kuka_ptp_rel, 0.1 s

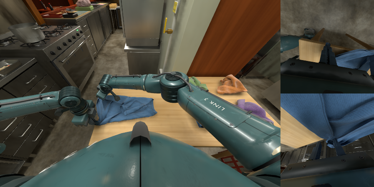R joints 77 -19 -104 50 71 -45 9, 512 242 830, 34 41 -84, -91 39 -18, 40. L joints 65 68 -88 130 70 -81 -26, 320 251 835, 0 0 -100, 100 -1 0, 3. Torso joints 381. Base. Head 0 49. Camera 107 0 1306, 66 0 -75, 0 -100 0

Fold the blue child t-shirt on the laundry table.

R: PTP_REL {A1 1.09, A2 -0.51, A3 1.02, A4 -0.44, A5 1.32, A6 -2.22, A7 -1.08}
L: GRIP(1.4)
